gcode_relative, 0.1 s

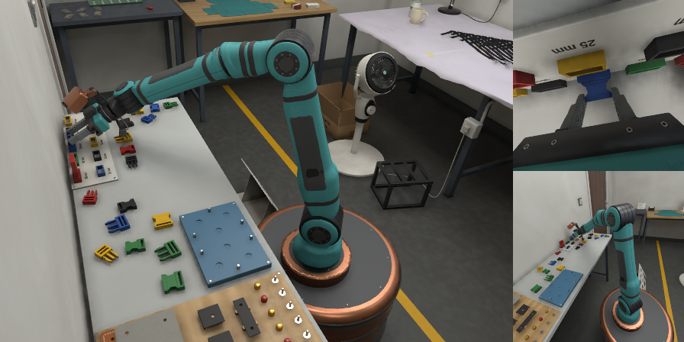R 543 -683 901, 80 -38 -46, 42 91 -2, 46. Base. Camera 1007 482 1632, -61 -51 -60, -66 75 4

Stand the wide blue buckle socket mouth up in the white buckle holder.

G91 G1 X0.0 Y0.0 Z0.0 A0.0 B0.0 C0.0 S36.0
